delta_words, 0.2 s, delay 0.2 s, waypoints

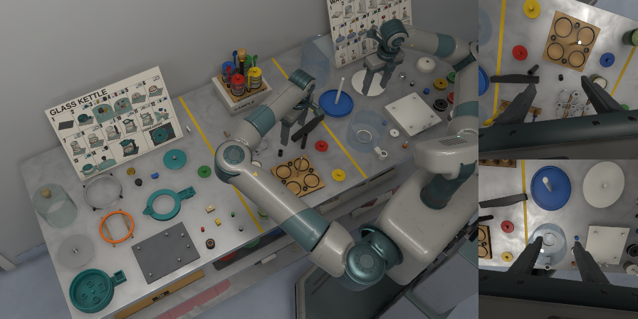R 486 1292 1078, 1 100 -1, 91 0 41, 66. L 185 1331 911, 0 100 -1, -61 -1 -79, 95. Base. Camera 2291, 0 86 51, 100 0 0

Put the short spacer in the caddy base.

R left 103 down 2 away 54 tipaway 1 cw 21 L left 27 down 105 away 12 ccw 9 close 65 B500500500
